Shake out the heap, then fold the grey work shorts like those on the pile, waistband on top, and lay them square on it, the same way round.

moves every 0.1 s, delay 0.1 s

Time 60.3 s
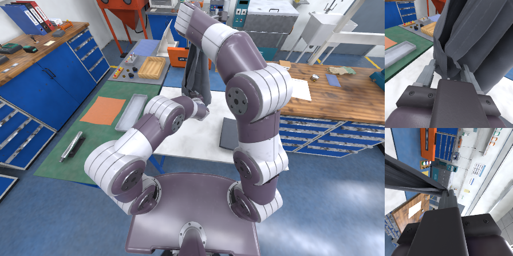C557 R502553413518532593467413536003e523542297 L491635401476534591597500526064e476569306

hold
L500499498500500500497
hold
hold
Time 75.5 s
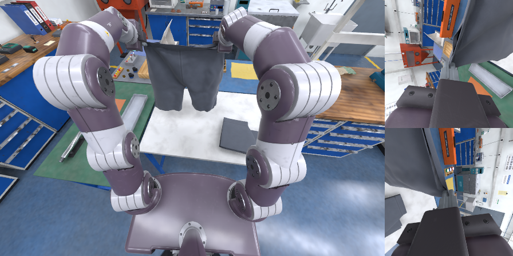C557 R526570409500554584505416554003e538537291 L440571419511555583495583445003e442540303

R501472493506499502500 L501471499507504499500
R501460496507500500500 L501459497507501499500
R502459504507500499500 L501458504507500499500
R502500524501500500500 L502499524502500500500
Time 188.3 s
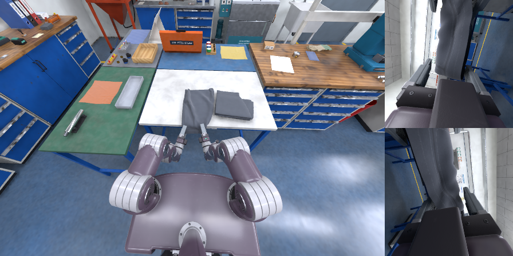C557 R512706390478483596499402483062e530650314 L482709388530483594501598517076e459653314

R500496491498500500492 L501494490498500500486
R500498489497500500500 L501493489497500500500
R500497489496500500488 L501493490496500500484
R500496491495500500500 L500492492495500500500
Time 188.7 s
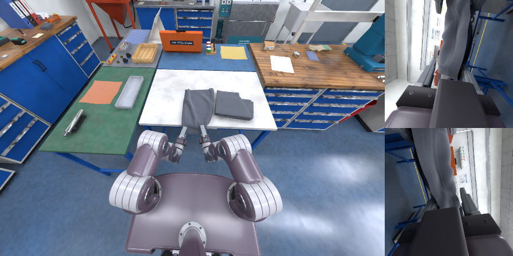C557 R512705386478488597499401488042e529645314 L482707384530488595501599512046e460647314

R500495493494500501490 L500492494494500501482
R500496495494500501490 L500494498494500501500
R500497497494500500490 L500495500494500500490
R500500499493500500490 L500498501494500500490
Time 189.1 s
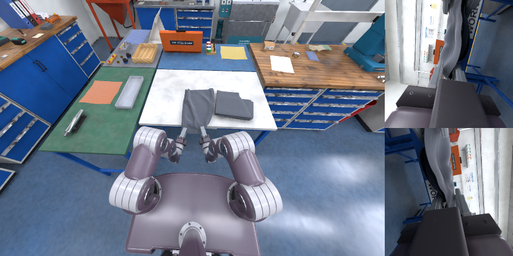C557 R512704384478497598500400497022e528637315 L482704383530498595500600502019e461638316

R500502499494500500490 L500500502494500500491
R500501499497500500490 L500499502496500500491
R500500499499500500494 L500499500499500500495
R501500499499500500494 L500499499500500500495
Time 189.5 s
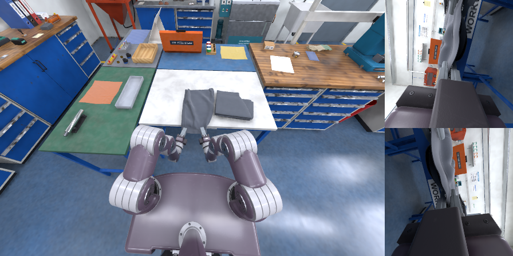C557 R512704384478503598500400503008e528635316 L482705383530503595500600496007e461635317

hold
R500499499
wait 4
R501499499 L501499499
R503499499 L503499498 B501502500
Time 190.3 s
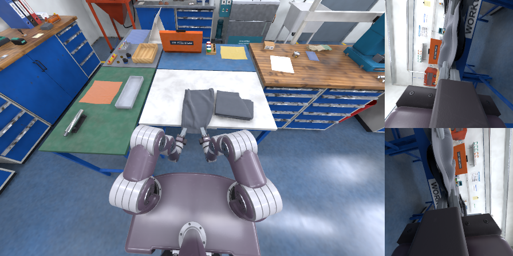C557 R512704384478504598500400504008e528635316 L482705383530503595500600496007e461635317

R505499497 L505499497 B502505500
R507499496 L507499497 B503508500
R509499496 L509499496 B504510500
R510499495 L510499494 B504511500
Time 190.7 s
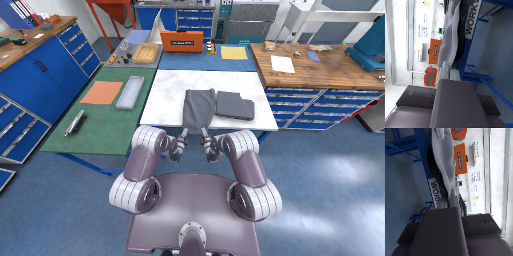C557 R515704383478504598500400504008e530634316 L484705382530503595500600496007e463635316

R512499494 L512499494 B504512500
R513499493 L513499493 B505513500
R513499493 L514499493 B506514500
R513499494 L513500494 B505514500
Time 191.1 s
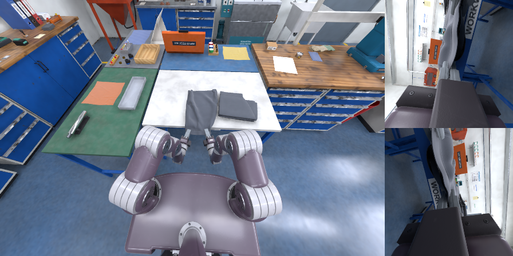C557 R520704380478504598500400504008e534634316 L490705380530503595500600496007e468635314

R513499494 L512500495 B505513500
R512499493 L512499494 B505512500
R510499495 L511499494 B504510500
R509499496 L508499495 B503508500
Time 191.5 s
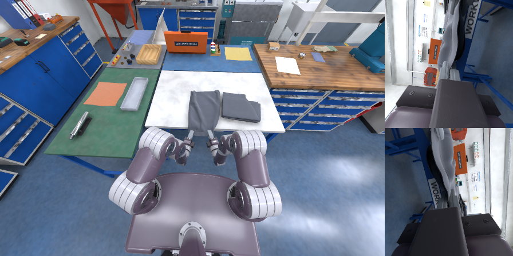C557 R526704377478504598500400504008e539634316 L496705377530504595500600496007e473635312

R506499496 L506498497 B502506500
R504500498 L504499498 B502504500
hold
R500499499
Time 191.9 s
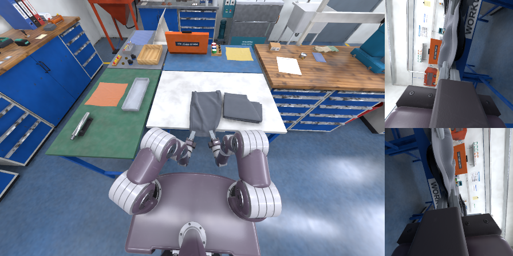C557 R528704377478504598500400504008e541634316 L498705376530503595500600496007e475635311

hold
R500499499
hold
hold
hold
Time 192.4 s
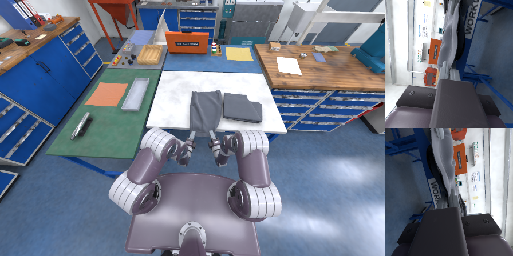C557 R528704377478504598500400504008e541634316 L498705376530504595500600496007e474635311

R499496498498500500500 L499496498498500500500
R498493497496500500500 L498493496496500500500
R497491496495500500500 L497491496495500500500
R496490495494500500500 L497490496494500500500
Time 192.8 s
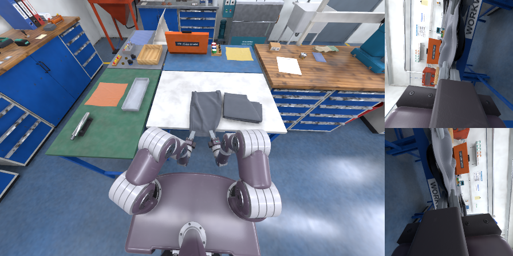C557 R527703376478508597500400508008e540631316 L497703375530508595500600492007e474632311

R496489495494500500500 L497489495494500500500
R496488495493500501500 L496488494493500500500
R496488494492500501500 L496488494492500501500
R495488493492500500500 L496488494492500501500
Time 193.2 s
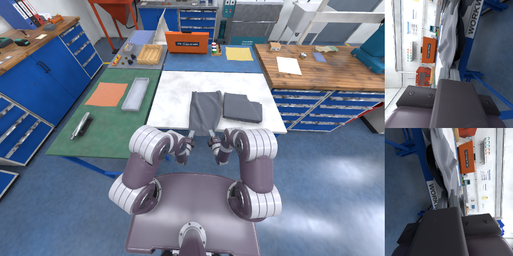C557 R526698374478518596501402519008e539620317 L496698373530518594499598481007e474621312

R495487493492500500500 L495487493492499500500
R495486492492500501500 L495486493492499500500
R495486492491500501500 L495486492491500500500
R495486492491499500500 L495485492491500500500
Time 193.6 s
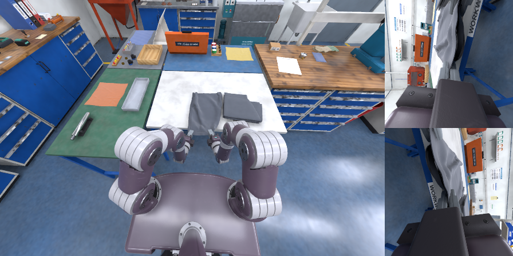C557 R524693371479530593502405531008e537608316 L494693370530530591499595469007e473609311

R495485491491499500500 L495485491490500500500
R495485491490500501500 L495485491490500501500
R494485490490500501500 L495485490490500501500
R494484489489500500500 L495485489489500500500
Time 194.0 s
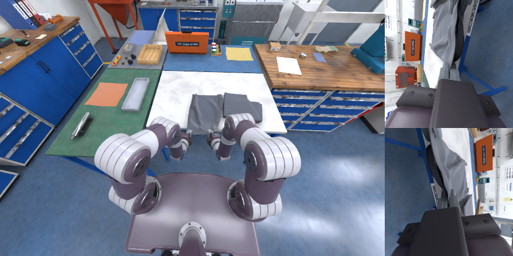C557 R522687367478544587502411545008e535594314 L492687366530543585498589455007e470595309

R494484489489500500500 L495485489489500500500
R494485489489500501500 L495485489489500501500
R495485489490500501500 L495485489490500501500
R495485488490500500500 L495485489490500500500
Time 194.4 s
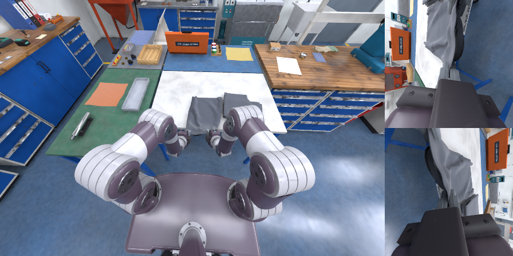C557 R519679362478558578503420560008e534577308 L489680361529558576497580440007e466578305

R494485488489499500500 L495485489489500500500
R494485489489499501500 L495485489489500501500
R495486489490500501500 L495485489490500501500
R496486489491500500500 L495486489491500500500
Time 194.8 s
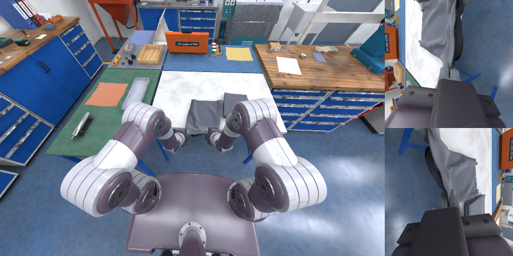C557 R517674358477569569503430571008e534568304 L487674357529569567497570429007e463569301

R496486489492500500500 L495486490491500500500
R495487490492500500500 L495486490492500501500
R495487490492500500500 L496487490492500501500
R496488490492500501500 L497488491492500500500
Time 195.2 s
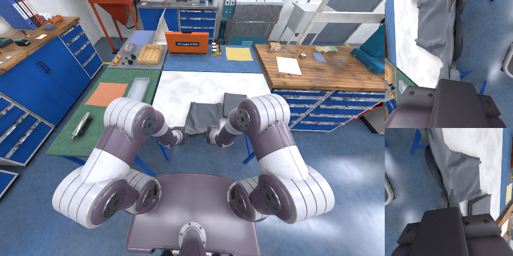C557 R515668353477577560504439579008e534559298 L485668352528577558496561421007e460560296

R496489491493499501500 L497489492493500500500
R496490492493499500500 L497490492493500500500
R496489493494500501500 L498490492494500500500
R497490492494500501500 L498491493494500501500
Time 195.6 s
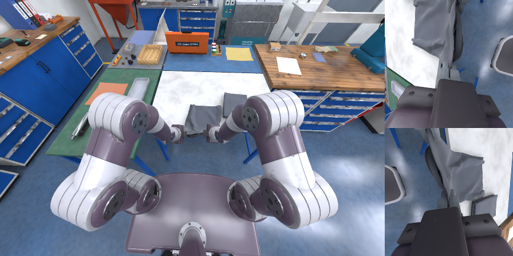C557 R513664350477583551503448585008e534553294 L483664349529582549496552415007e457554293

R498492493495500500500 L498492494495500501500
R498494494496500500500 L497493495496500500500
R498496496497500500500 L498496496497500500500
Re499498500 Le503494510
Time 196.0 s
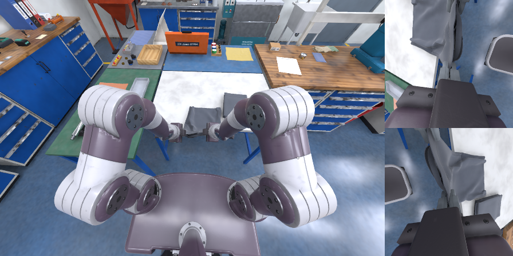C557 R512660347477586545504454589008e534548292 L482661346528586543496546411007e457548293

hold
hold
hold
hold
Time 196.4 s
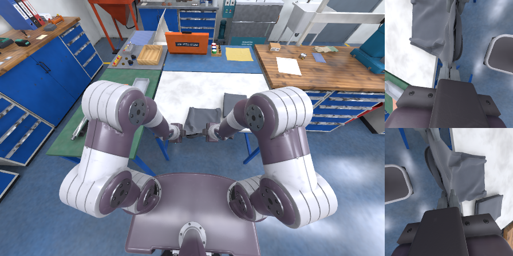C557 R512662347477586545504455589008e534549292 L482662346528586543496545411007e457548295

L500499499
hold
L500499499
R500499496 L500499496
R500498493499500500500 L500499494499500500500
R500498491 L500498492
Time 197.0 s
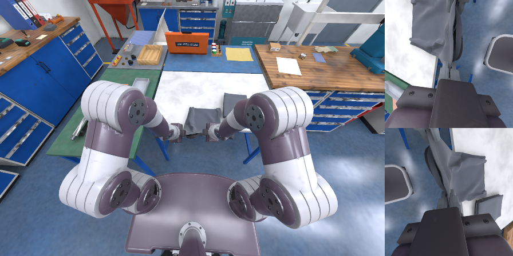C557 R512662346476586545504455589008e534549291 L482662346528586543496545411007e457548295

R500498491498500501500 L499498491498500500500
R499498490 L499498490
R499499490498500500500 L500498490498500500500
R499498490498499500500 L500498490
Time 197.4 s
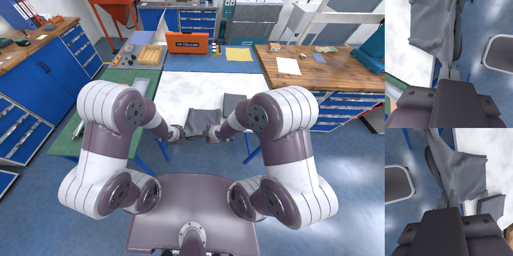C557 R512661342476587543504457590008e534547289 L482661342528587540496543410007e457546293

R500498490498499500500 L500499491498500500500
R500499491498500500500 L500499492
R499499493 L500499493
R499499496
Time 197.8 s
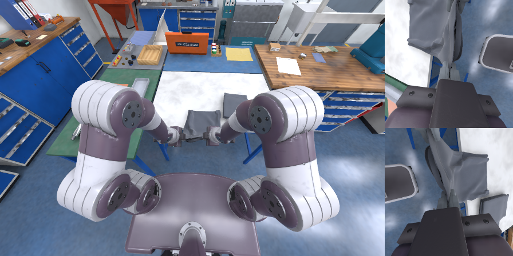C557 R512661339476588541504459591008e534546289 L482661339528588539496541409007e457545292

L500499498
L500500499499500501500
hold
L500499499500500500500
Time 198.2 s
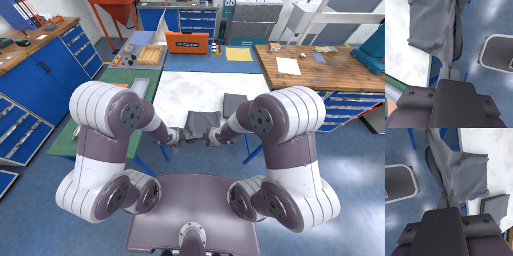C557 R512660339476588540504459591008e534546288 L482661338527588538496540409007e457545291

hold
B501500500
B508500500
B521500500
